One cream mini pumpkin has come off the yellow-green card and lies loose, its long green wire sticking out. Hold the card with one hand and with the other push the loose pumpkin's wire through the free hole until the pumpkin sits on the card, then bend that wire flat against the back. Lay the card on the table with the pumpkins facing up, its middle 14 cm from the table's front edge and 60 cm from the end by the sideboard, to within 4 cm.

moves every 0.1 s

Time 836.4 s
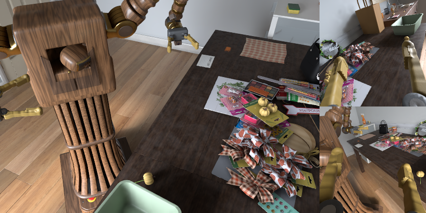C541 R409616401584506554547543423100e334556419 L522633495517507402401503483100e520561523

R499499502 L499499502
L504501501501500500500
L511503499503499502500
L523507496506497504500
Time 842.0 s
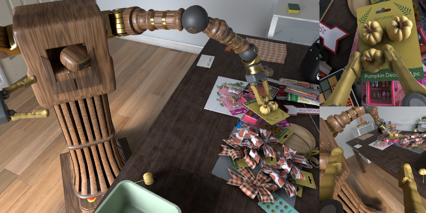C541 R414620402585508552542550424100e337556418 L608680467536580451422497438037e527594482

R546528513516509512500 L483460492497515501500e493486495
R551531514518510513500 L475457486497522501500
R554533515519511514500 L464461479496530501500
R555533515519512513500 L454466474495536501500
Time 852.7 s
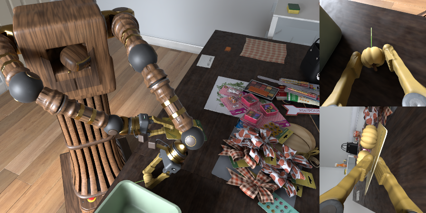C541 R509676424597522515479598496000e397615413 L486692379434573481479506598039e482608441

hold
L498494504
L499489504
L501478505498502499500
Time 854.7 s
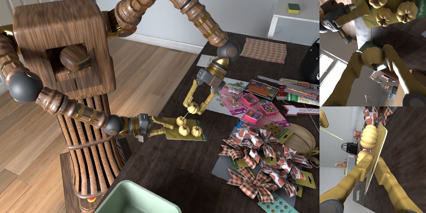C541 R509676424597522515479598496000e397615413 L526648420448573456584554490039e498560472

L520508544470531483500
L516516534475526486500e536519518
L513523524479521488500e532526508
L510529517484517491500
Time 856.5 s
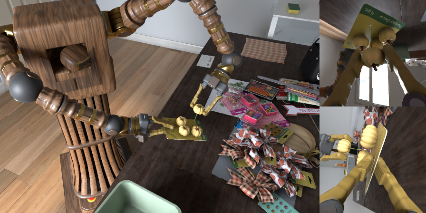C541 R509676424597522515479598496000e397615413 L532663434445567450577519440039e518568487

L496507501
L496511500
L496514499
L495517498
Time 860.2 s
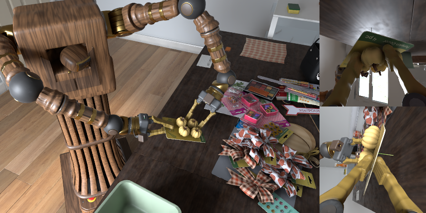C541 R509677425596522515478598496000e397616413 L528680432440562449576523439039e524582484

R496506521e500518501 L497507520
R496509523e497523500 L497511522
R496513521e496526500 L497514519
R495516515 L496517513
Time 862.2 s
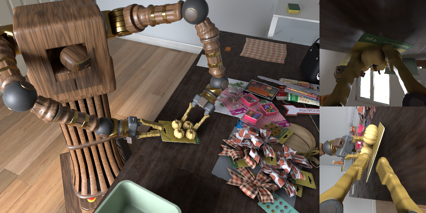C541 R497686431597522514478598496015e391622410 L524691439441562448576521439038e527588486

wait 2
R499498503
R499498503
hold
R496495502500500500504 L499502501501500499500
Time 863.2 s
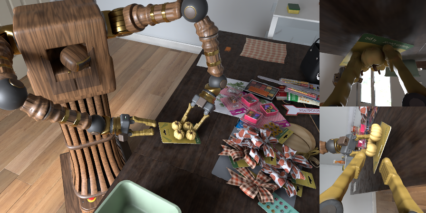C541 R490681430596522514478597496028e386615406 L525691438446567449578516439038e526585486

R460462498 L505505494501499484500
R463464498500500499504 L505506495501499486500
R469470499 L504506497501500489500
R479480500 L503505499501500493500
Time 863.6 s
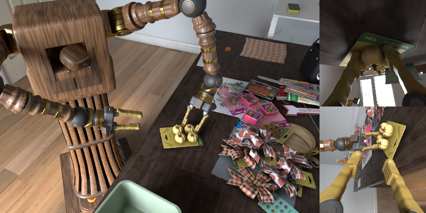C541 R479671428597522513478598495039e375603401 L526692436457574449579504439038e525581486

hold
R496494502
hold
hold
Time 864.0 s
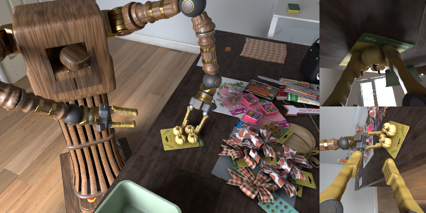C541 R475667428597522514479598495039e373601400 L527693436460576449579501439038e525581486

hold
R501499503
hold
L499499501500500500500
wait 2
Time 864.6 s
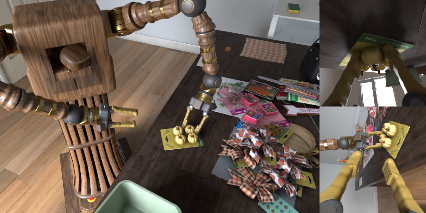C541 R475667428597522514479598496039e373601401 L527693436460576450579502439038e524581486

hold
L498499501
hold
hold
hold
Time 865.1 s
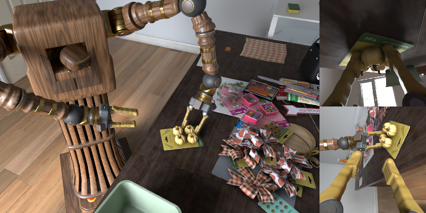C541 R475667428597522514479598496039e373601401 L526693436460576450579502439038e524581486

hold
L500499502500500500510
L500499502500500500509
hold
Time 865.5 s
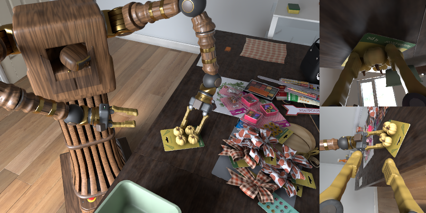C541 R475667428597522514479598496039e373601401 L526693436460576450579502439048e524581486

hold
L501498503
L504495505500499499500
L508489509
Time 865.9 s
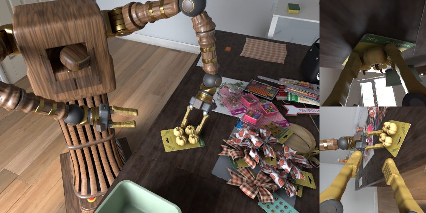C541 R475667428597522514479598496039e373601401 L527693436460577449580501439048e524580486

L511480513
L513470517500500500509
L513459519e488478500
L514452520500500500515e484473501
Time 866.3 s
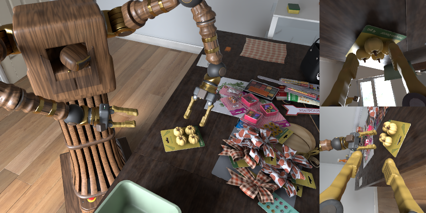C541 R475667428597522514479598496039e373601401 L531682441460577449580501440060e523574490

L514447520e482472501
L513450519500500500505e483476501
L511458516e486482498
L507471512e491491495
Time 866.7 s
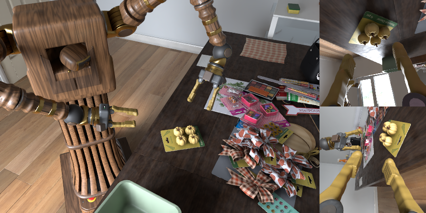C541 R475667428597522514479598496039e373601400 L536667447461577449580501440071e517562494

L504484507e496500491
hold
hold
hold
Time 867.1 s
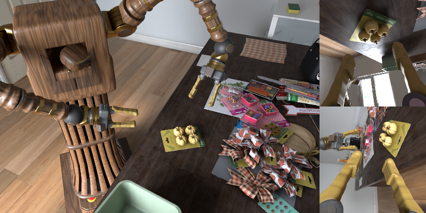C541 R475667428597522514479598496039e373601400 L536664448461577449580501440071e515560495

L499499501
hold
hold
hold
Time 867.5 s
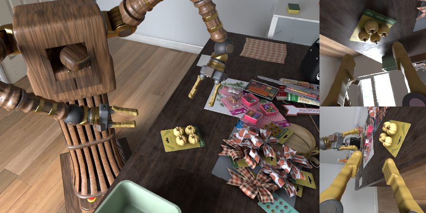C541 R475667428597522514479598496039e373601401 L536664448460577449580501440071e515560495

hold
hold
hold
hold
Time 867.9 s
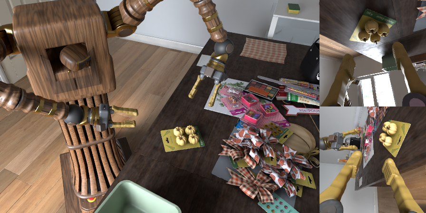C541 R475667428597522514479598496039e373601401 L536664448460577449580501440071e515560495

done
